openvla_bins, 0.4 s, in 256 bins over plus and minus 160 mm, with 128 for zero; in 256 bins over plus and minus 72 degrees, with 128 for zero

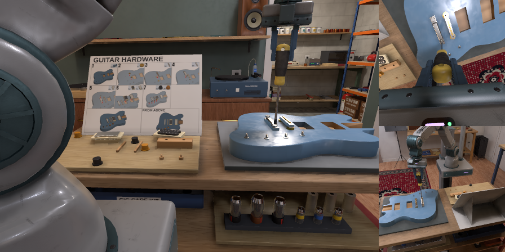R 241 -181 585, 2 95 30, 94 9 -33, 31. Camera 1134, -2 -95 -31

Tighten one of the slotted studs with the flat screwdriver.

127 128 128 128 115 124 50
